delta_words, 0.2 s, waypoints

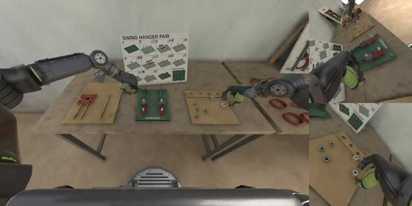R 390 417 358, 1 100 0, -25 0 97, 32, tips 15 24 124, 24 70 125, 7 71 125, -10 40 66, -21 39 60. L -119 402 402, 4 100 -3, -99 4 -13, 5, tips 18 -32 107, 18 -60 109, 7 -45 65, -10 -41 58, -22 -41 52. Base. Head 0 50. Camera 462, 0 77 64, 100 0 0

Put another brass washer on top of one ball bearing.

R right 0 tipaway 0 open 1t500500500i500500500m500500501r500500500l500500500 L right 90 near 20 tipnear 1 cw 7 tipright 2 close 4t500497498i500504497m500500500r499500501l501501500 B500500500
